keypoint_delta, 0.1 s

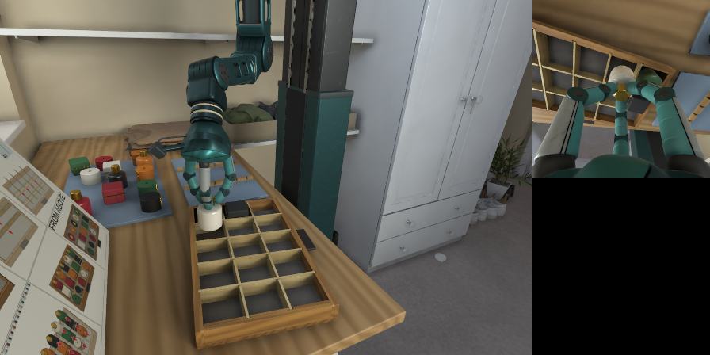R -109 306 551, -1 100 0, -3 0 100, 17, tips 0 -16 152, 15 9 152, -14 8 152. Base. Camera 1179, 1 42 91, 100 -3 0

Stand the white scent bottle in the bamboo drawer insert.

R500501500500500515501500485t500508497i490494495m510494495 B500500500
